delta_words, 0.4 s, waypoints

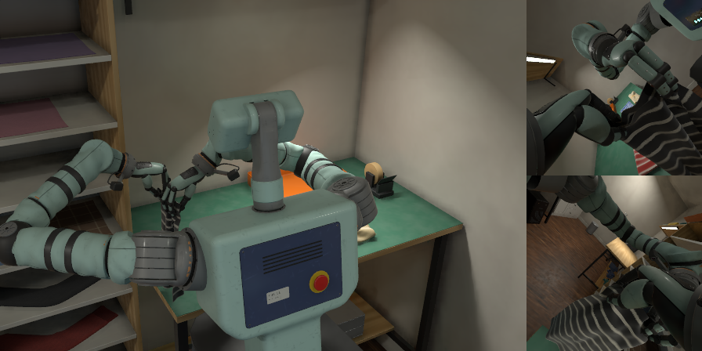R -190 724 1263, -17 98 -10, -86 -20 -47, 0, tips 12 42 103, 17 52 106, 4 53 104. L -234 715 1343, 33 93 18, -82 38 -44, 0, tips 13 -26 104, 17 -38 104, 3 -37 104. Base. Camera 1013, 1 44 90, 100 -2 0

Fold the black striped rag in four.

R left 40 down 8 near 22 tipaway 0t502512494i500488496m500499499 L left 40 down 8 near 22 tipaway 0t501484495i499510495m501504497 B500500500
